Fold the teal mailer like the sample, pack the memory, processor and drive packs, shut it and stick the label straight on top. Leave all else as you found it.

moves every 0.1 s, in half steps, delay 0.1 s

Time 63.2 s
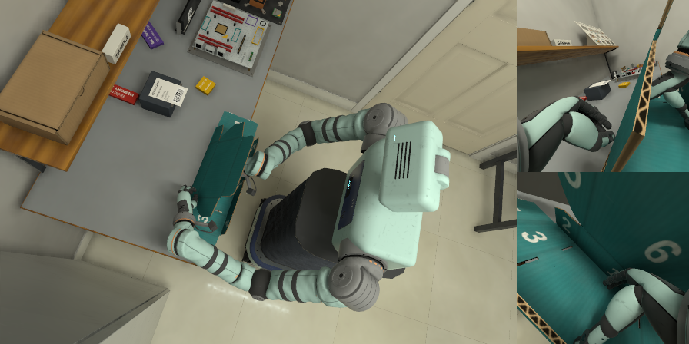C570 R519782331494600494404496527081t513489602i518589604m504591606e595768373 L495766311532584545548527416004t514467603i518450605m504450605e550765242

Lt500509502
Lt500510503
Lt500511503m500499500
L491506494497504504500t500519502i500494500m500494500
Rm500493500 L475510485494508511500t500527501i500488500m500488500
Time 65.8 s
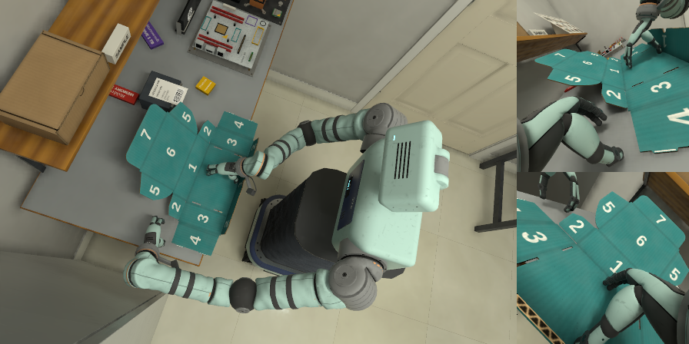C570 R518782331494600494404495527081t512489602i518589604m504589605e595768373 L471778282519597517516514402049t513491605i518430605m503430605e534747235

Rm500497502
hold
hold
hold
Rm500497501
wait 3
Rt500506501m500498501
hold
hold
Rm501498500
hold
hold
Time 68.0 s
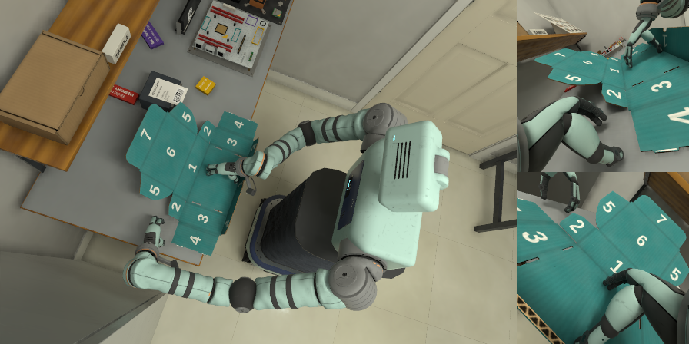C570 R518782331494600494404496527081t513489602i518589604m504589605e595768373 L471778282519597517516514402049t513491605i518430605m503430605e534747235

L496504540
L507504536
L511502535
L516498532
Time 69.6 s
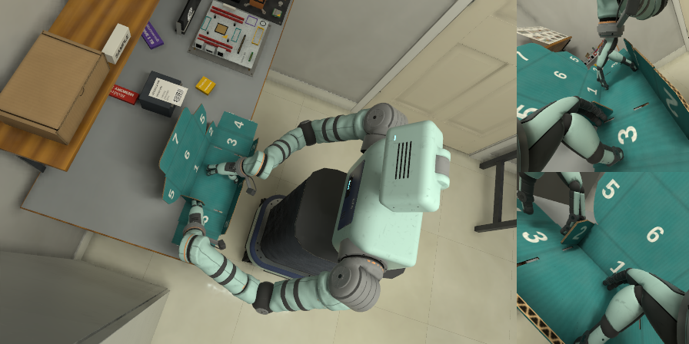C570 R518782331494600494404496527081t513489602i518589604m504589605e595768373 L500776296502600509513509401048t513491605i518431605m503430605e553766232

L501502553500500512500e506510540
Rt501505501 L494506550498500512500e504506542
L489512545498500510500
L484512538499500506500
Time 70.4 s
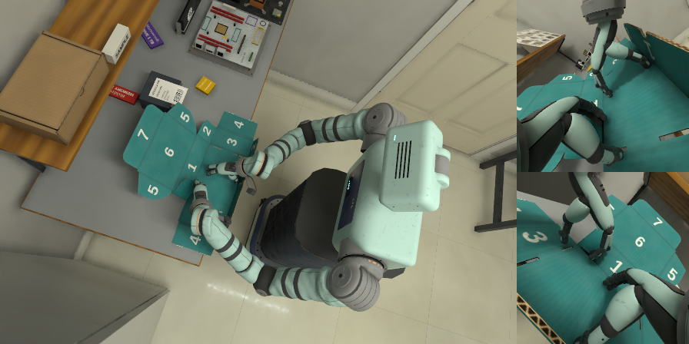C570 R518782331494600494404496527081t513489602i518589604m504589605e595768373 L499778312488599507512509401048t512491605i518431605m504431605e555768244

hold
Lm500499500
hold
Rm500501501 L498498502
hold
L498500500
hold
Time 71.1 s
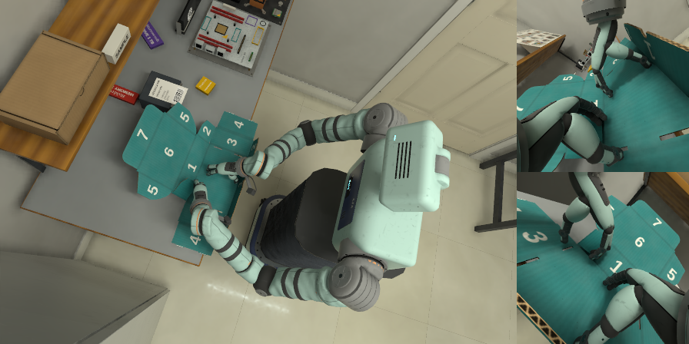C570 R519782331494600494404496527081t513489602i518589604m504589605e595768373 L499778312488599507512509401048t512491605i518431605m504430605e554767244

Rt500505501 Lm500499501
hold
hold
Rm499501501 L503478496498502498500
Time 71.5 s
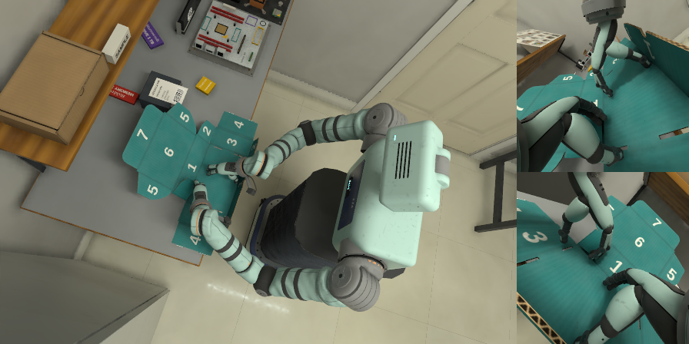C570 R519782331494600494404496527081t513489602i518589604m504589605e595768373 L499778312488599507512509401049t512491605i518431605m504430606e555767244

L508454491499506496500
L510446490497508495500m500500499
L511446488497508495500e471478492
L516442481499510496500
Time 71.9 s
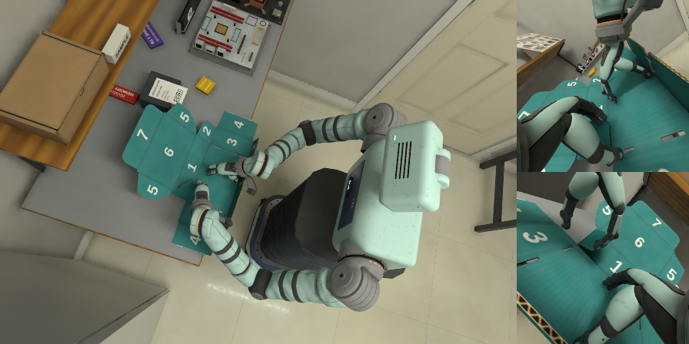C570 R518782331494600494404495527081t512489602i518589604m503590605e595768373 L501769310491599506508507401048t512491605i518431605m504430605e550764242

L524444470498512498500
L541468451499518506500
L557494432501522515500e536520434
L563506423503522517500e557530430
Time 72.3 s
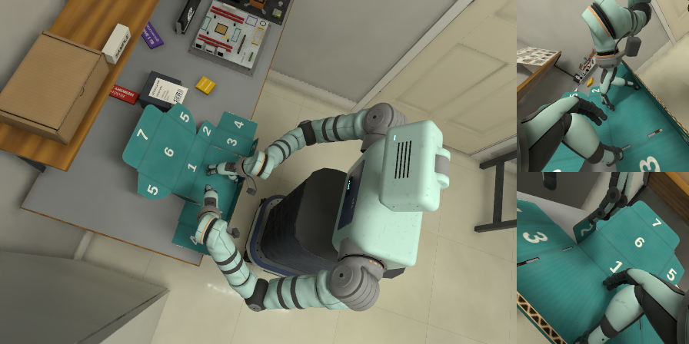C570 R518782331494600494404495527081t513489602i518589604m503589606e595768373 L508760301488599507496507400049t512491605i518431605m504430605e547761234

L565512421503522517500e566528428
Rt501505501m500501500 L565512421503524517500e572524427
L562514425503522515500e577520434
L550524437502518513500e581520451
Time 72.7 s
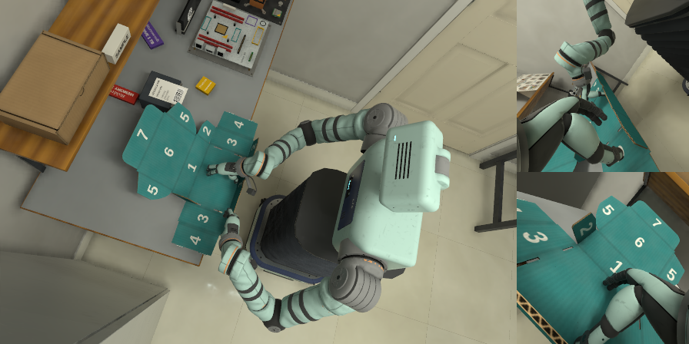C570 R519782331494600494404496527081t512489602i518589604m503590605e595768373 L523762283476596513478508403049t512491605i518431605m504430605e561767219

L537536450500516510500e579520473
L517548475e565524501
L499556496
L491556504500502500500
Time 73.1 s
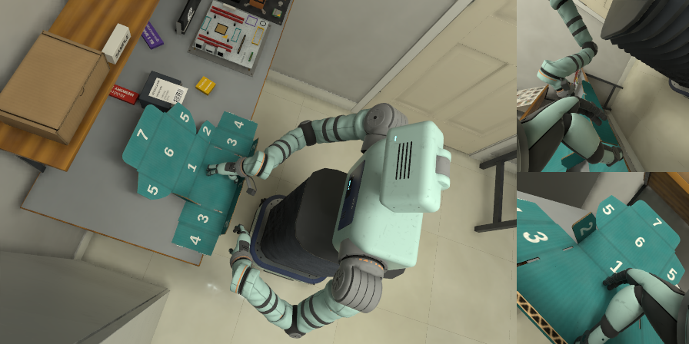C570 R519782331494600494404496527081t512489602i518589604m503590605e595768373 L529771275471594516469507405049t512491605i518431605m504430605e578772214

L491552506
L493532503
Rt501505501 L498510502498498500500
hold
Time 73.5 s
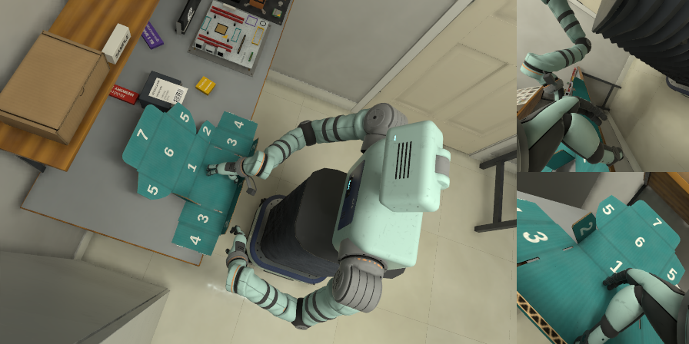C570 R519782331494600494404496527081t513489602i518589604m503590605e595768373 L528780275471594517469507405049t512491605i518431605m504430605e585776219

Rm500501501
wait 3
L497496504
hold
hold
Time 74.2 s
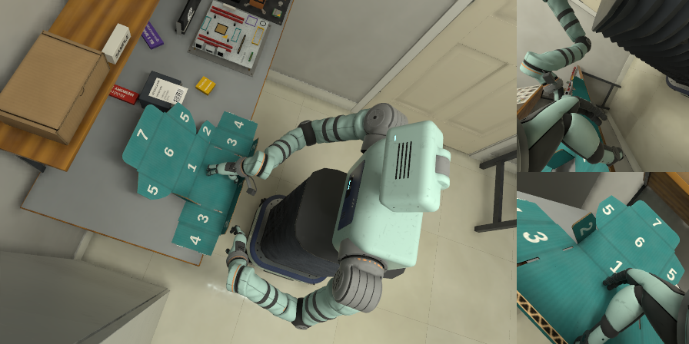C570 R519782331494600494404496527081t513489602i518589604m503590605e595768373 L528780275471594516469507405049t512491605i518431605m504430605e585776219

hold
hold
Rt502505501
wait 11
Rm500501500
hold
L496498501
Rm500501500 L482496507e485500511
Rm500500501 L469492512e468498516
Rm500500501 L456490514498500498500e453492511
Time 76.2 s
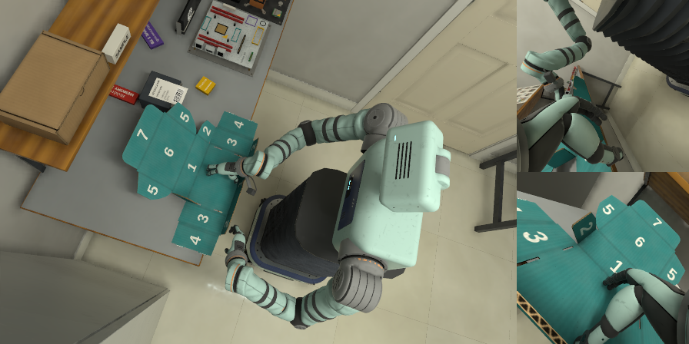C570 R519782331494600494404496527081t513489602i518589604m504590605e595768373 L526780276471594516469507405049t512491605i518431605m504430605e583776220

L452490513497500493500e443486507
L454490517498500491500m500501500
L456492526498500491500
L460492535495502485500
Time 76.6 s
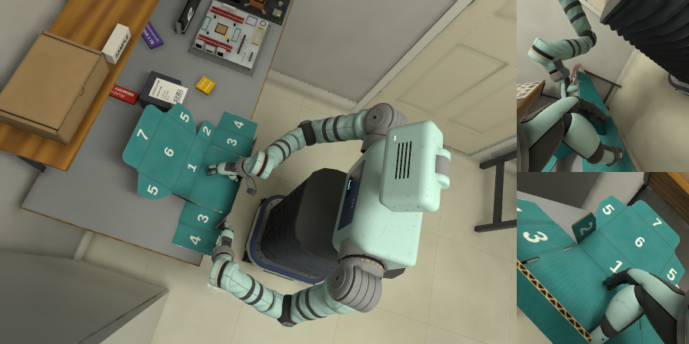C570 R519782331494600494404496527081t513489602i518589604m504590605e595768373 L517778279475596515469507405049t512491605i518431605m504430605e572773222

L465492542495502476500m499500501
L475494552493500472500e436472532
L488494561491500472500e445474540
L503496564489502473500m499499500e454476538
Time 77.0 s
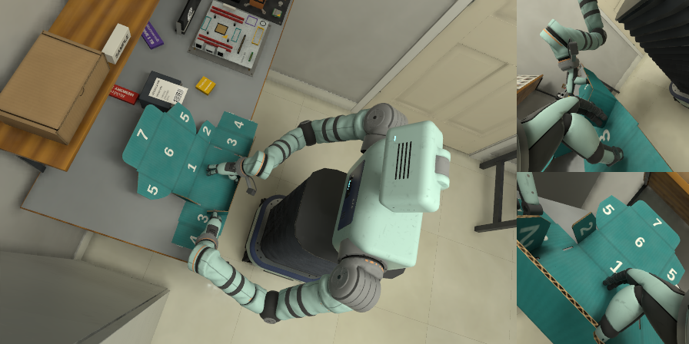C570 R519782331494600494404496527081t513489602i518589604m503590605e595768373 L510776289494599511469508405048t512491605i518431605m504431606e554766229

L516498560488502477500e467482534
L528502551489500483500
L535502540492500490500i499500500
Rt501505501 L535504528493500493500
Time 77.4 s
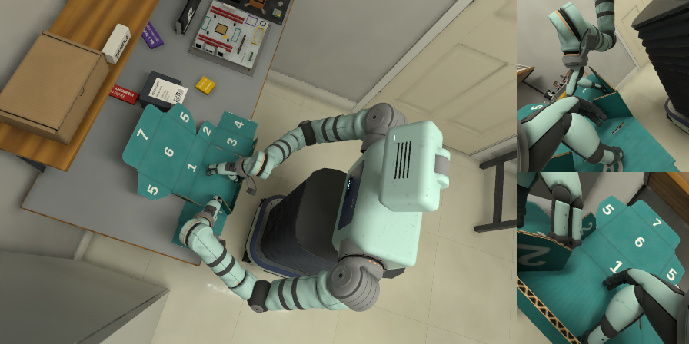C570 R518782331494600494404496527081t513489602i518589604m504590605e595768373 L513777300509600503469506405048t512491605i518431605m503430606e549763234

L531504519495500493500
L518502510i500499500
hold
Li501498500
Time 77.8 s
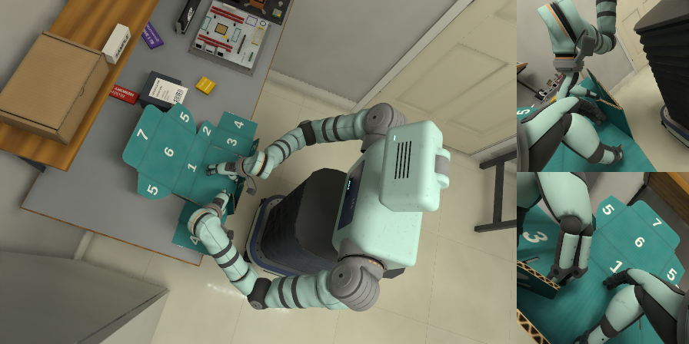C570 R519782331494600494404496527081t513489602i518589604m504590605e595768373 L520778304514599499469503405048t512491605i517431605m503430606e549763235

hold
hold
Rm499500500
L500500500
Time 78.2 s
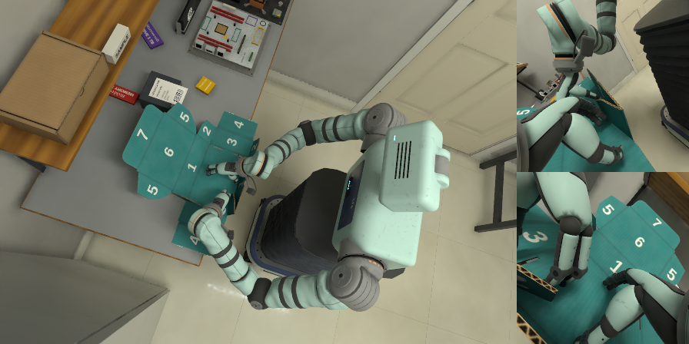C570 R519782331494600494404496527081t513489602i518589604m504590605e595768373 L520778304514599499469504405048t512491605i518431605m503430606e549763235

hold
Li500499500
hold
hold
hold
Rm500500501
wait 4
Rm499501502 Li500500501
hold
hold
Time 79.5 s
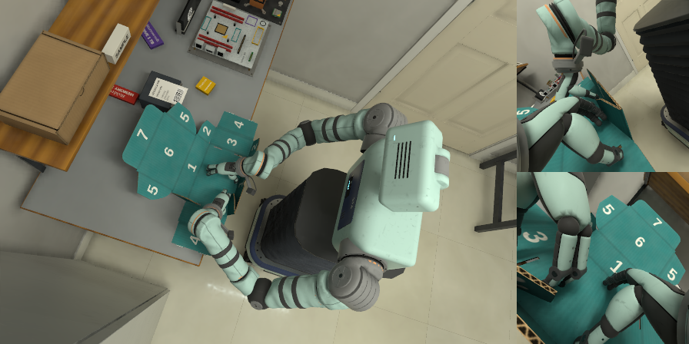C570 R518782331494600494404496527081t513489602i518589604m504590605e595768373 L520778304514599499469504405049t512491605i518430605m503430606e550764235

Rt501505501 Li500500499
hold
Li500500499
Rm500501500
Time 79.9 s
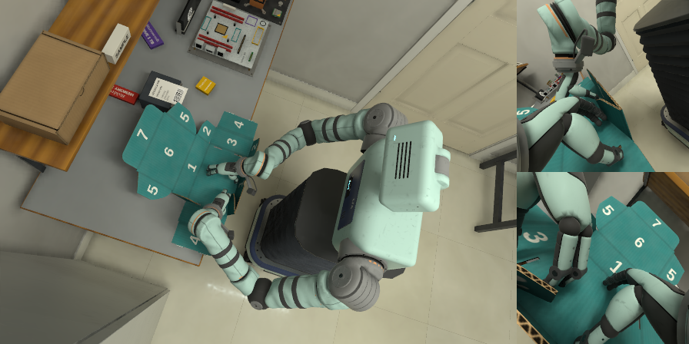C570 R519782331493600494404495526081t513489602i518589604m503590606e595768373 L520778304514599499469504405049t512491605i518430605m503430606e550764235

hold
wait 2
Li501500500
hold
hold
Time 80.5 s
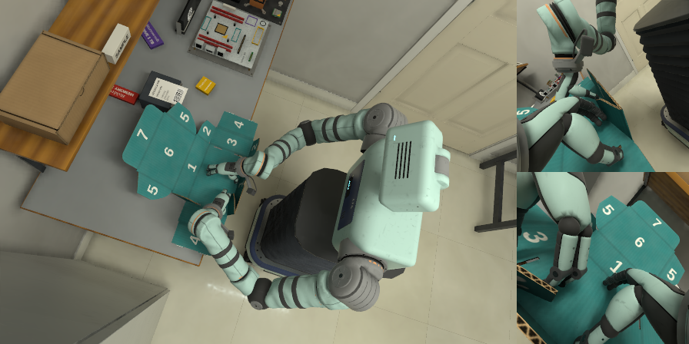C570 R519782331494600494404496527081t513489602i518589604m503590605e595768373 L520778304514599499469504405049t512491605i518430605m503430606e550764235

hold
hold
Rm500501500 L498476498500498502500t500501500i500499501m501499500
L497450493499494504500t500507500i500493501m501493500e482484488
L495440493501492504500t500508500i500490500m500492499e478480487
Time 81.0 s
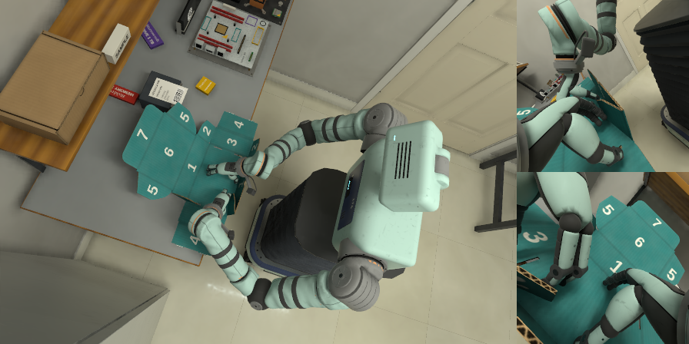C570 R518782331494600494404496527081t513489602i518589604m504590605e595768373 L520774303512599499471503404050t512492605i518430606m503430606e548762234

L496438491503492507500i500491499e477476481
L499440473504490511500e490484467
L505450454509486516500i499500500m500499500
L511482437512484523500
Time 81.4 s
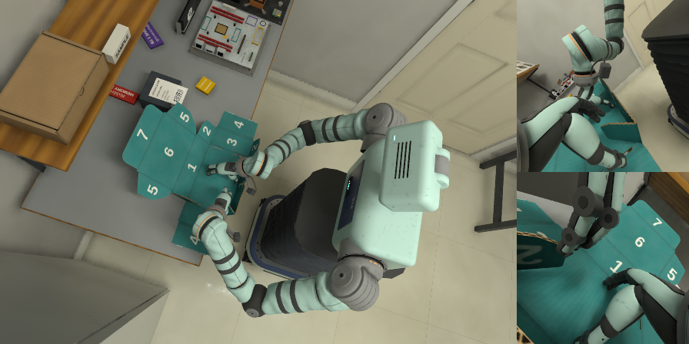C570 R518782331494600494404496527081t513489602i518589604m504590605e595768373 L519762300506600502477503403065t512499605i518420605m503422605e545759229

L517516428515484526500i500502500
L519536426517484526500e622570470
L518546430517484528500
L518552432516482530500
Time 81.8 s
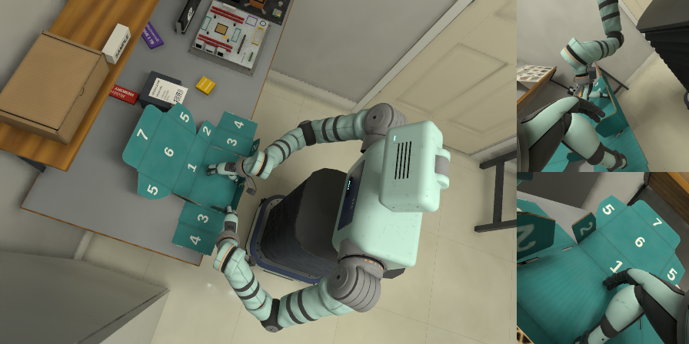C570 R518782331494600494404496527081t513489602i518589604m503590605e595768373 L522763285486598514488512402065t512499605i518422605m503422605e563769219

L516558430515482528500
L516568430515482528500e655524519
Rm499500501 L515568438515484528500e640504506
L508542461507490516500e582494498
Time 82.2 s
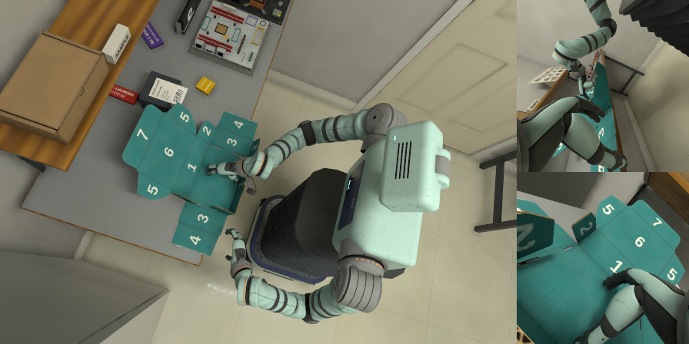C570 R519782331494600494404496527081t513489602i518589604m504590605e595768373 L526776270463590523497524403065t512499605i518422605m503422605e598778223

L501514486501496504500e527496499
Le504500501
L497500504498500500500
hold
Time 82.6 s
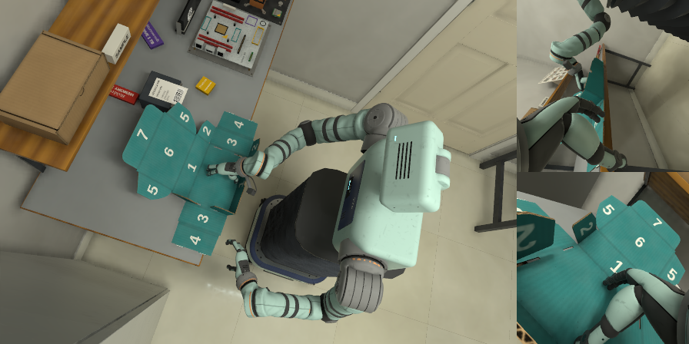C570 R519782331494600494404496526081t513490602i518589604m503590605e595768373 L527781264455586524500527404065t512499605i518422605m503422605e608778222

hold
hold
Rm500499501
hold
hold
hold
hold
hold
Rm500499501
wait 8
Rm500498501 L495524503e508496489
L493548505e515492478
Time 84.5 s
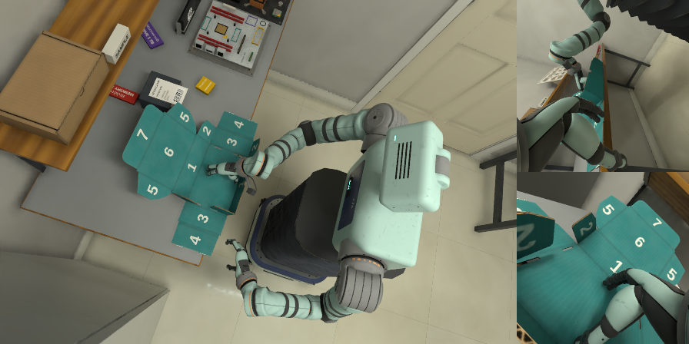C570 R519782331494600494404496527081t513489602i518589604m503590605e595768373 L527781264455586524500527404065t512499605i518422605m503422605e608778222

L491554502e511492478
L487546503e502494482
L478524508e482496480
L469502512e468500487
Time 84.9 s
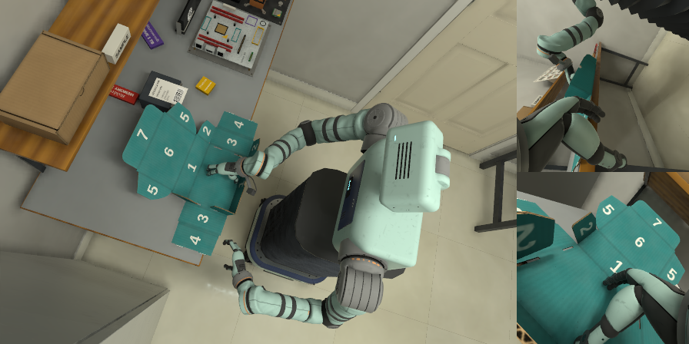C570 R519782331494600494404496527081t513489602i518589604m503590605e595768373 L525792265455586524500527404065t512499605i518422605m503422605e610776218

L467492512
L471488510
L483478505502500498500
L494466501504500499500
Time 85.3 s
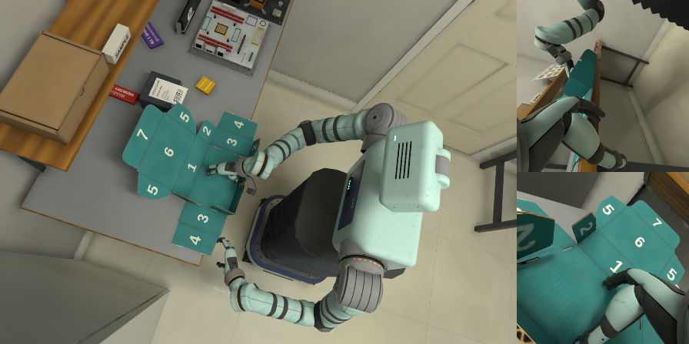C570 R519782331494600494404496527081t513489602i518589604m503590605e595768373 L518792267455586524499527404065t512499605i518422605m504422605e603776216

L498460500507500497500
L499458504511500496500
L498456510515502495500e487498493
L499454514519504496500m498499500e484498497
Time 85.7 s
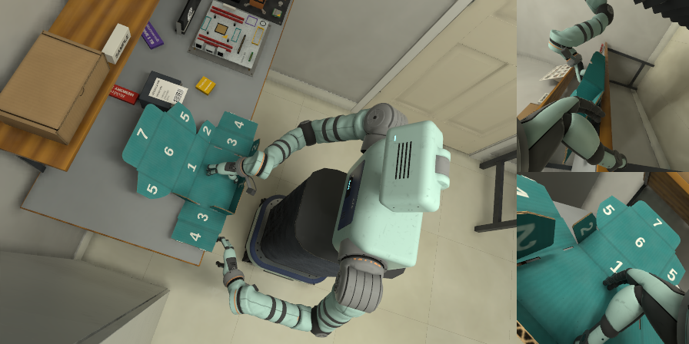C570 R518782331494600494404496527081t513490602i518589604m503590605e595768373 L518784267457585529499532405064t512499605i518422605m504423605e599775212

L503456523521506496500e486500499
Rm501497501 L506458530522508494500m498498500e487502503
L505462536522510494500
L506468542521510496500
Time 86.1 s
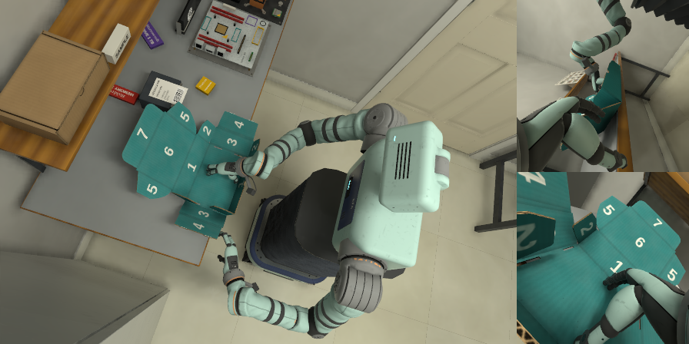C570 R518782331494600494404496527081t513490602i518589604m503590605e595768373 L519775272461581543496546411064t512499605i518422605m503424605e596775212

L508474549523510499500m499497500
L508480549520510500500
L506490532512506500500
L502496513m500497500
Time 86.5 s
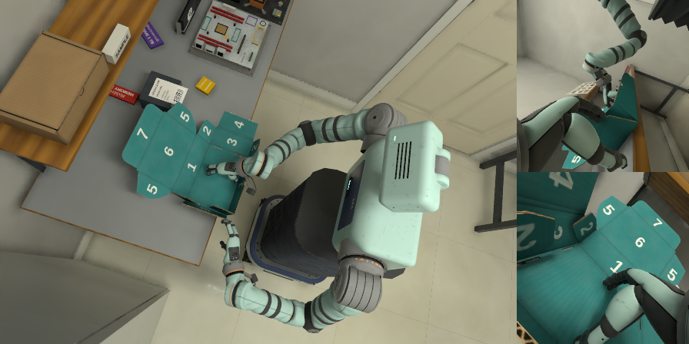C570 R518782331494600494404496527081t513490602i518589604m503590605e595768373 L521769282466574559490559420064t512499605i518422605m502423605e594776217

hold
Lm501498500
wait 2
Rt500505501
Lm501499500
Rm501497501
hold
Lm501500499
hold
Rm501496501
hold
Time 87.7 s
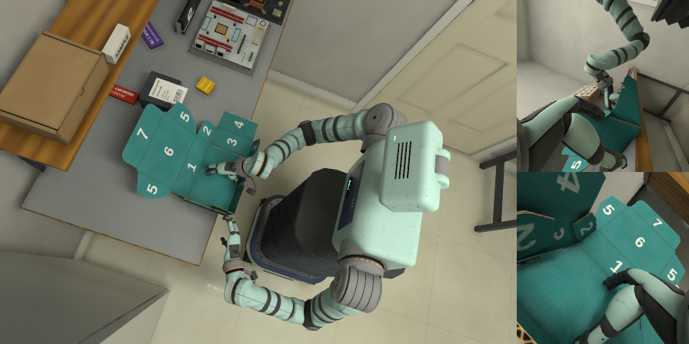C570 R518782331494600494404496527081t513489602i518589604m504590605e595768373 L521769283467572560490561421065t512499605i518422605m504422605e594777218

Rt499505501
Lm500500501
hold
hold
Lm499500500
hold
hold
hold
hold
hold
Lm500499500
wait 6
Rt498505501m500496502
hold
Lm500498500
hold
Rm501496501
hold
Rt499505501
hold
hold
hold
hold
hold
Rm502496501
hold
hold
hold
Lm501499500
hold
hold
Lm500499500
hold
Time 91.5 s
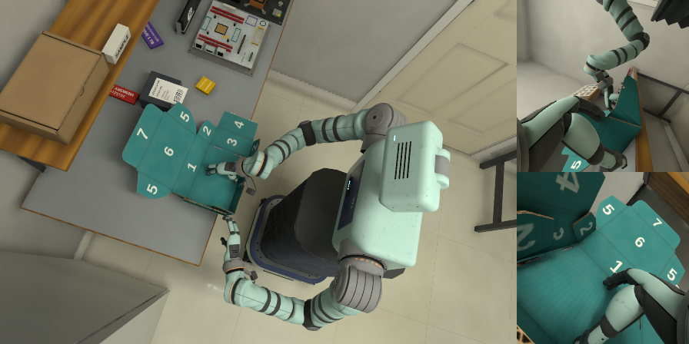C570 R518782331494600494404496527081t513489602i518589604m504590605e595768373 L521769283467572560490561421065t512499605i518422605m503422605e594777218

hold
hold
hold
hold
hold
Rm501496502 Lm499500500
hold
hold
hold
hold
hold
Rm501496501
Lm500499499
Rt498505501
hold
Lm501499500
hold
hold
hold
Lm500499501
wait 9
Rm501497500
Lm500500499
hold
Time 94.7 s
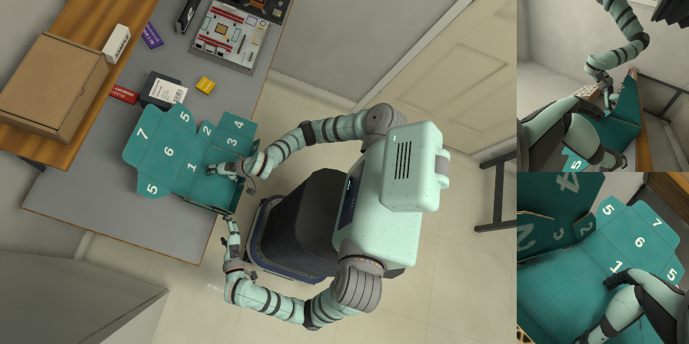C570 R518782331494600494404496527081t513489602i518589604m503590605e595768373 L521769283467572560490561421065t512499605i518422605m504422605e594777218

hold
hold
Rt499509503i500496501m500494501 L512496490t500501500i500499500m499498500
Rt499516503i500488501m500490501 L524490480t500507500i500493500m499491500e525496487
Rt500520502i500484501m500486501 L532476482t500511499i500491500m500486500e526494485
